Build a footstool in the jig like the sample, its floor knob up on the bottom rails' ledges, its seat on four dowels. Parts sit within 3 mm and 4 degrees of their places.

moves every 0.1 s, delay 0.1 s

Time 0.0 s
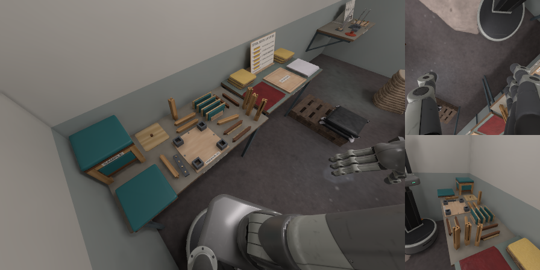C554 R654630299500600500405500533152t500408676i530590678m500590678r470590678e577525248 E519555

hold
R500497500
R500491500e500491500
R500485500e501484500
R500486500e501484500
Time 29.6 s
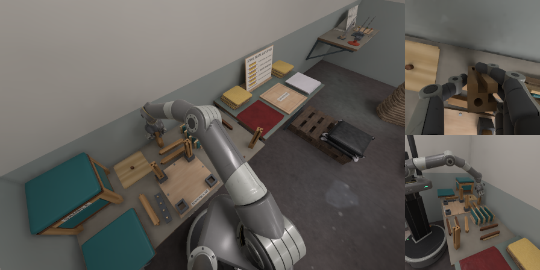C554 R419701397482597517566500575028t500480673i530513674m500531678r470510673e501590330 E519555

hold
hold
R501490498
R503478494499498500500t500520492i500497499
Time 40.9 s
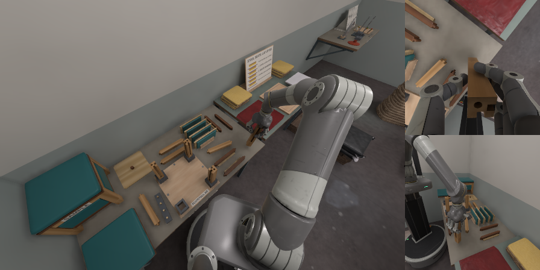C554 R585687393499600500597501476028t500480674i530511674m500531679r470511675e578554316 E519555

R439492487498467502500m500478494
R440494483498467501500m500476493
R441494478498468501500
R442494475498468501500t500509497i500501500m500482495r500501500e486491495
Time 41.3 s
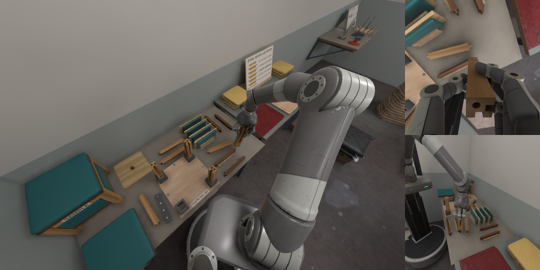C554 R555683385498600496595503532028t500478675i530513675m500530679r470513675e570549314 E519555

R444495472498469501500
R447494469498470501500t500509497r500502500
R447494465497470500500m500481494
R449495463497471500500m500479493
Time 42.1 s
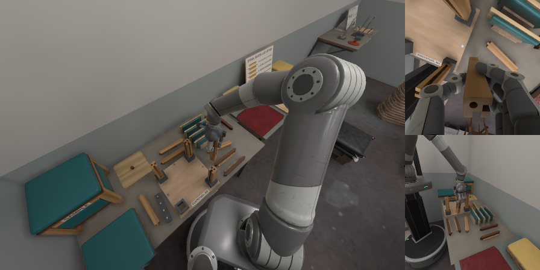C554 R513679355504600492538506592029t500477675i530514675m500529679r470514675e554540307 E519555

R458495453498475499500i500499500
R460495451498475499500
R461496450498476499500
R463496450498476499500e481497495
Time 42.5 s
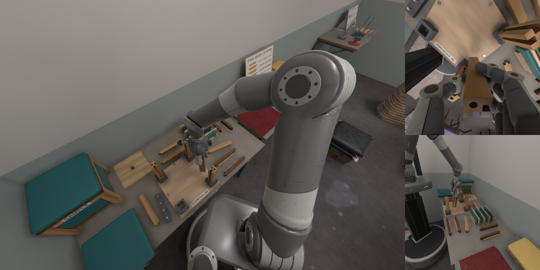C554 R494677334509599492500508600028t500477675i530513675m500529679r470514675e544537303 E519555

R464496448498477499500e481498496
R465496447499478499500
R467496446499478499500
R468497446499478499500
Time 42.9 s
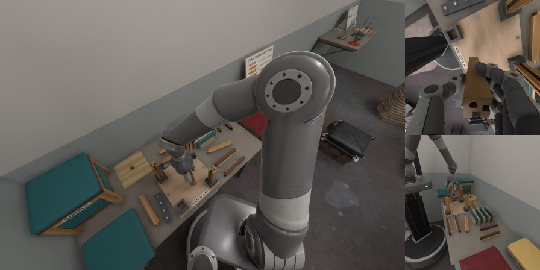C554 R478676311514599495465509593029t500477675i530513675m500529679r470514675e534536300 E519555

R470500447499479499500
R472504450499482499500e471508501
R481512465499487500500
R490518481499493500500
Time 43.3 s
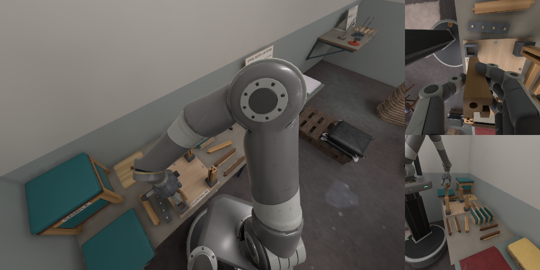C554 R466677289517599499439511579029t500477675i530513675m500529679r470514675e522539300 E519555

R497513493
hold
hold
R501499500t500510496i500501500
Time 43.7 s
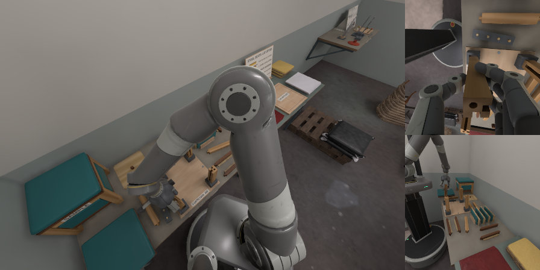C554 R464682286517599499436512576029t500477675i530513675m500529679r470514675e518541301 E519555

R501501500
R503506498
R505510496501500500500
R504509497t500512496i500499500m500479493
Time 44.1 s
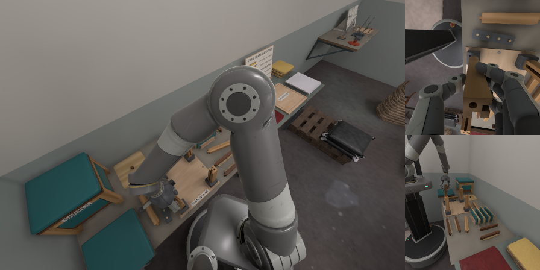C554 R465684286517599499437512577029t500477675i530514675m500529679r470514675e517542301 E519555

R501506498m500478493r500499500
R497503500
R495501501
R496500500
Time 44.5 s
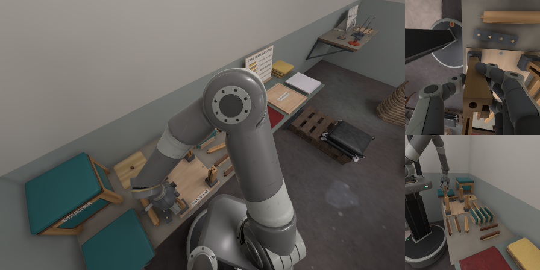C554 R465686285517599500437511577028t500477675i530513675m500529679r470513675e515543302 E519555

R498501500500500501500
R503504500500500503500
R508506500501500506500
R514507499501500509500t500510496i500501500m500479493r500501500
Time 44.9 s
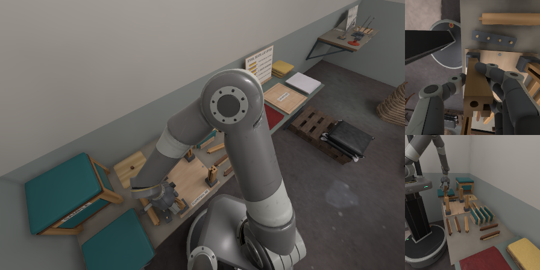C554 R465688285514599500436509576028t500477675i530513675m500529679r470513675e516542302 E519555

R517509499501500511500
R515512499501500509500
R511514499500500506500
R505513499t500513496i500499500m500478493r500499500
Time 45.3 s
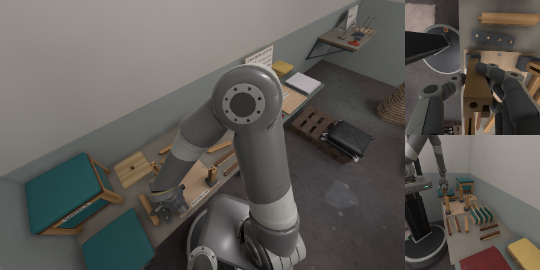C554 R471693285501600501436500577029t500477675i530514675m500528679r470513675e519539299 E519555

R502511499t500514495i500498499r500498499
R501508499t500515495i500497499m500477492r500497499
R500505500
R501503500
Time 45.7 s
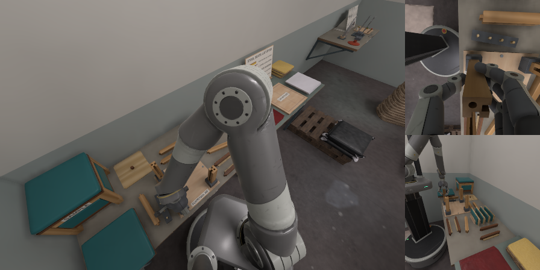C554 R472697285499600501436499577028t500477675i530512675m500529679r470512675e516541300 E519555

Rt500513495m500479493r500500501
Rt500513496i500501501m500480494
hold
Rt500509498m500485496r500501500
Rt500503499i500500499m500495499r500500499
R500500500t500499500i500500499m500501500r500501500
Rt500498500i500502500m500502500r500502500
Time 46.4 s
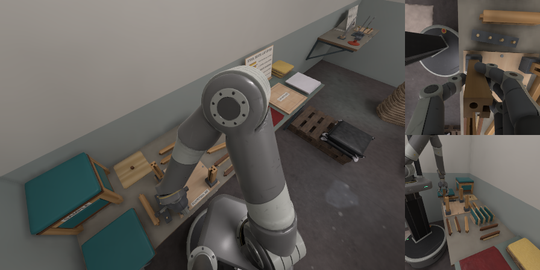C554 R472697285499600501436499577030t500477676i530512675m500530679r470511675e516541300 E519555

Rt500496499i500503500m500502499r500504500
Rt500496499i500505500m500503499r500505500
Rt500487500i500518502m500510499r500518502
Rt500486501i500521503m500511500r500521503
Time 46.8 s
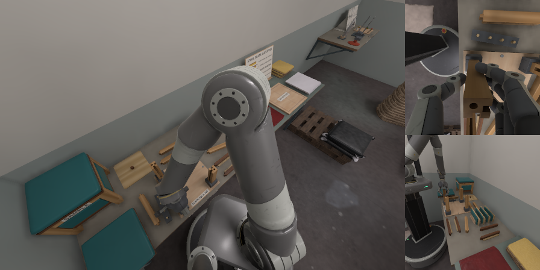C554 R472697285499600501436499577040t500472675i530518675m500535678r470518676e516541300 E519555

R500498500t500489501i500518503m500506500r500518502
R500491500i500511501m500500499r500510501
R500483500i500505501m500496500r500505501
R501472500m500497500
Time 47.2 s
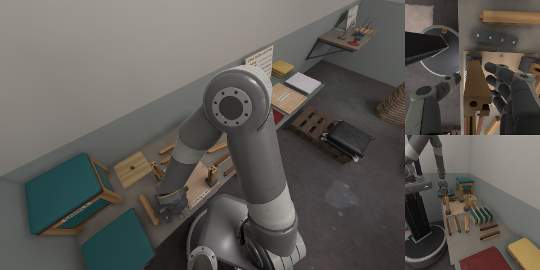C554 R472695285499600501436499577055t500461676i530536678m500540678r470535678e520539298 E519555

R501463500t500499500
R502458501r500501500e534477471
R502455503e531474456
R508459510e526476447
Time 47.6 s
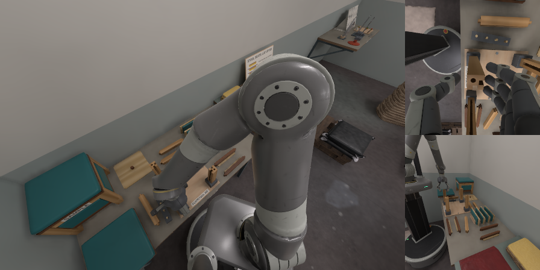C554 R472675285499600501436498577054t500461676i530537678m500538678r470537678e534528284 E519555

R520470524e519481448
R530482536e513488458
R537494543
R540503545
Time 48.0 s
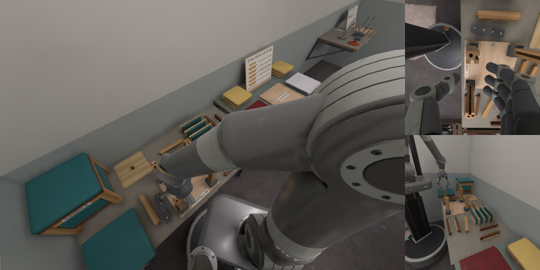C554 R482667297499600501436498576054t500461676i530537678m500538678r470538678e540522267 E519555

R543507544500500499500
R544509542
R545509540
R547509540
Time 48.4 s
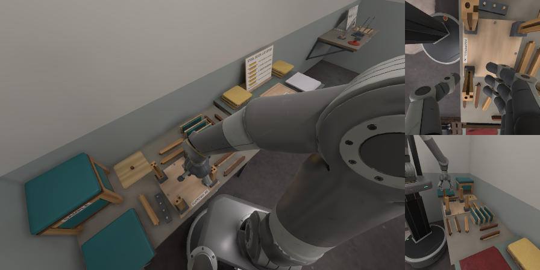C554 R503670318499600500436499577054t500461676i530537678m500538678r470538678e547524274 E519555

R548509539
R548509537
R549510536
R550512534
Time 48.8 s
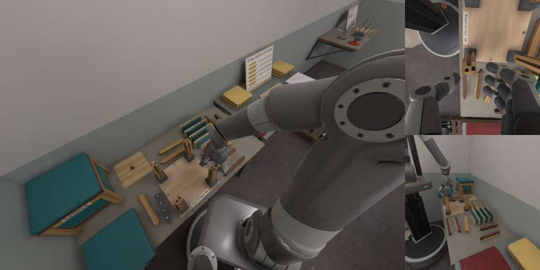C554 R522674332499600500436499577054t500461676i530537678m500538678r470538678e556527283 E519555

R551515532
R550520529
R549526526500500498500
R545533524
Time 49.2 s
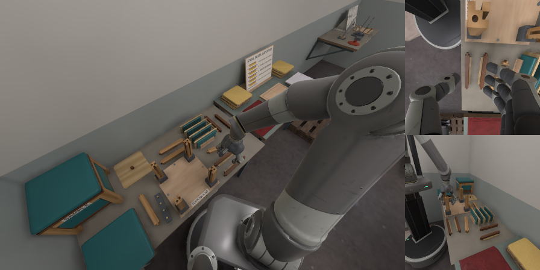C554 R544682345499600500436499577054t500461676i530537678m500538678r470538678e568534294 E519555

R538541520
R530548514
R519554508
R509553504
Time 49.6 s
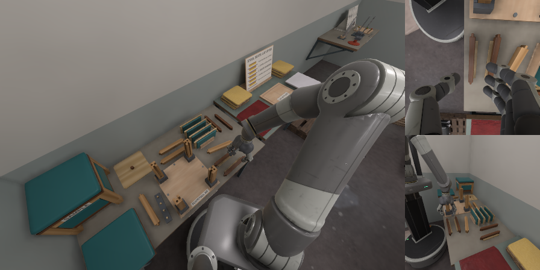C554 R560704353499600499436501577054t500461676i530537678m500538678r470538678e576548310 E519555

R502542502
R499528500
R499513500
R499504500
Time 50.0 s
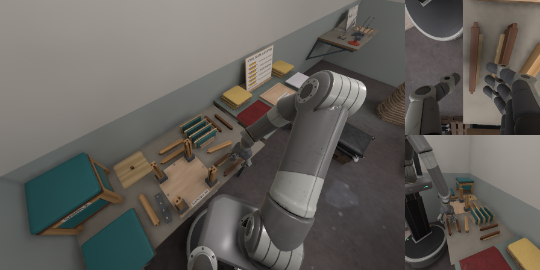C554 R561718353500600499436500577054t500461676i530537678m500538678r470538678e574556319 E519555

hold
hold
R500510500t500506500i500494500m500494500r500494500
R500521500t500512500i500488500m500488500r500487500
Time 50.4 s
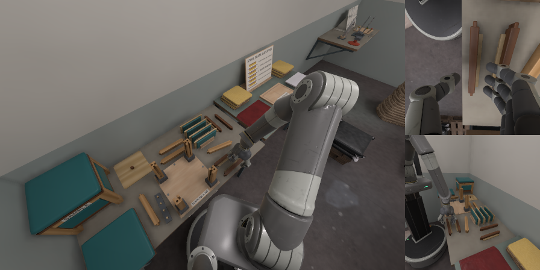C554 R561718354500600500436500577054t500461676i530537678m500538678r470538678e573558321 E519555

R500526500t500512500i500488500m500488500
R500524500t500512500i500487500m500488500r500487500
R500519500t500512500i500488500m500488500r500488500
R500513500t500504499i500498499m500498499r500497499
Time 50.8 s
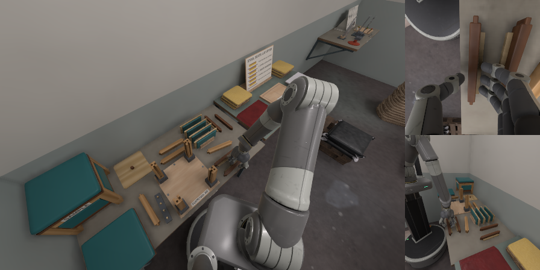C554 R561729353500600500436500577028t500473676i530523678m500524678r470523679e570566328 E519555

R500507500t500513495i500493497m500493497r500493497
Rt500521491i500490496m500490496r500490496
Rt500526488i500486495m500487495r500486495
Rt500526488m500487496r500486495
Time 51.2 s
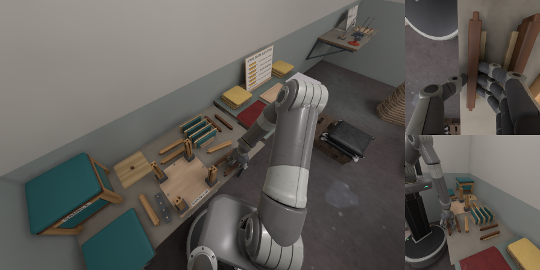C554 R561731354500600500436500577017t500479675i530519677m500519677r470519677e569567329 E519555

Ri500486495r500485495
Rm500487495
Rt500526488
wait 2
R500489500
R500476500e512482484
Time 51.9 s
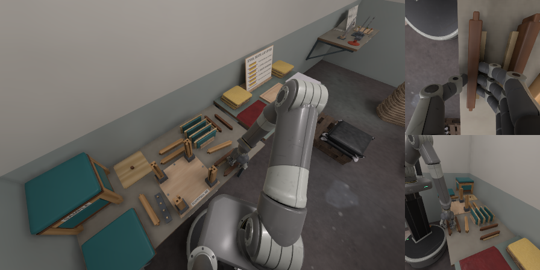C554 R561730353500600500436500577016t500480675i530519677m500519677r470519677e570565327 E519555

R500461500
R500450500
R500443500
R500441500
